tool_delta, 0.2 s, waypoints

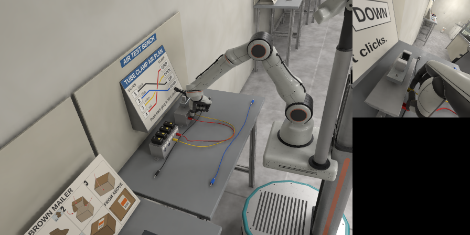R -33 1083 1449, -27 96 2, 50 12 86, 0, tips 21 53 154, 26 79 158, 9 64 89, -15 61 80, -31 59 73. Base. Camera 1122, -8 60 80, 99 13 0

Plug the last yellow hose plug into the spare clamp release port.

R500499499500500499501t506516493i504483490m500500500r500500499l501500500 B500500500
